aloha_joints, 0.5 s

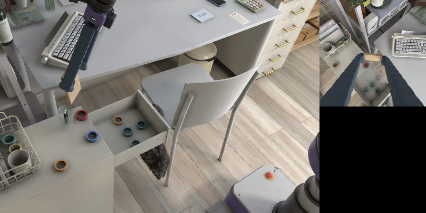R joints -45 58 74 -2 29 5, 741 692 118, 24 22 -94, 66 -76 -1, 89. Torso joints 222. Camera -61 994 918, 50 -44 -75, -56 -82 11
[-0.778, 1.009, 1.293, -0.027, 0.503, 0.086, 0.47, 0.222]

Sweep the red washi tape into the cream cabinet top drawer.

[-0.780, 1.025, 1.299, -0.032, 0.479, 0.088, 0.42, 0.222]
